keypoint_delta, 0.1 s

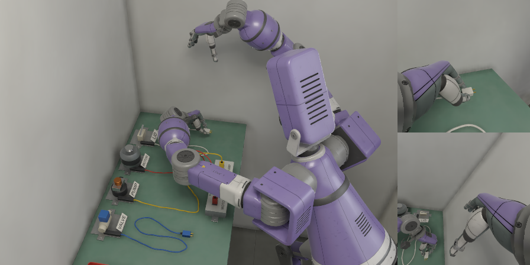R 14 767 1246, -7 99 10, -75 -12 66, 96, tips 15 -12 123, 21 106 124, 4 106 125, -13 107 122. L 23 1155 1253, 52 85 -2, -13 6 -99, 4, tips 15 -32 124, 16 -59 125, 7 -44 66, -10 -41 58. Base. Camera 1208, 0 68 73, 100 0 0

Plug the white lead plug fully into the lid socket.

R500500500 L518435469470517526476511514t504465484i507534481m500500497r500499498 B500500500
